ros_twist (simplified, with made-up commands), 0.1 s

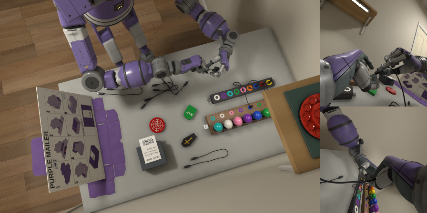R 492 159 159, 57 46 -68, 0 83 56, 0, tips 15 38 125, 16 57 126, 7 45 63, -10 43 56. L 511 171 142, 0 -96 -29, -82 17 -55, 10, tips 17 -29 107, 18 -65 108, 6 -44 74, -10 -41 66. Base. Camera 711 -257 1181, -19 14 -97, 58 81 1

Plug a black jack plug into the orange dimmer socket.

right_twist: {linear: {x: 0.000, y: 0.000, z: 0.000}, angular: {x: 0.03, y: 0.03, z: -0.04}}
right_gripper: {position: 0.000}
right_thumb: {thumb_x: 0.000, thumb_y: 0.000, thumb_z: 0.000}
right_index: {index_x: 0.000, index_y: 0.000, index_z: 0.000}
right_middle: {middle_x: 0.000, middle_y: 0.000, middle_z: 0.000}
right_ring: {ring_x: 0.000, ring_y: 0.000, ring_z: 0.000}
left_twist: {linear: {x: 0.048, y: 0.157, z: -0.054}, angular: {x: 0.37, y: 0.03, z: 0.04}}
left_gripper: {position: 0.011}
left_thumb: {thumb_x: 0.000, thumb_y: 0.000, thumb_z: 0.000}
left_index: {index_x: 0.000, index_y: 0.000, index_z: 0.000}
left_middle: {middle_x: 0.000, middle_y: 0.000, middle_z: 0.000}
left_ring: {ring_x: 0.000, ring_y: 0.000, ring_z: 0.000}
cmd_vel: {linear: {x: 0.000, y: 0.000}, angular: {z: 0.00}}
